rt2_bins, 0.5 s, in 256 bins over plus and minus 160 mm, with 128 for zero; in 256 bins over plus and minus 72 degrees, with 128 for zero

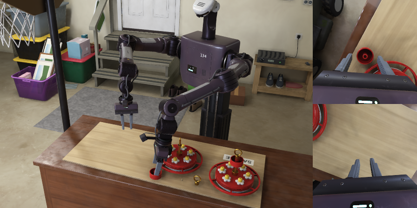R 594 -83 105, 13 16 -98, 77 -64 0, 28. L 688 196 61, 15 -14 -98, -68 -73 0, 70. Base. Camera 1530 945 954, -66 -59 -46, -67 74 1

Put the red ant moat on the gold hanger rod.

0 128 128 128 128 128 128 191 128 127 116 128 128 129 92 128 128 128
